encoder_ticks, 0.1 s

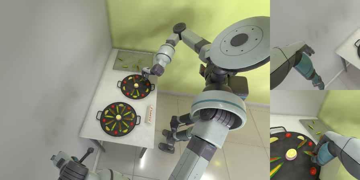R joints 98 53 -110 135 34 -97 135, 532 -206 931, 10 7 -99, 71 -71 2, 3, tips 21 41 153, 24 75 155, 9 54 86. L joints 35 65 11 95 65 -84 0, 638 659 1150, 0 0 -100, -100 0 0, 119, tips 21 13 152, 30 -130 154, 6 -130 154. Torso joints 523. Base. Camera 333 611 1925, 19 -54 -82, -93 -37 3
3158,2653,797,3579,2435,947,3585,3,21,41,153,24,75,155,9,54,86,2449,2785,2172,3131,2789,1094,2049,119,21,13,152,30,-130,154,6,-130,154,523,0,0,2048

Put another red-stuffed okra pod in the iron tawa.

3149,2639,794,3575,2428,952,3590,0,22,44,153,25,72,154,8,54,87,2448,2786,2175,3133,2790,1093,2049,119,21,13,152,30,-130,154,6,-130,154,523,0,0,2048
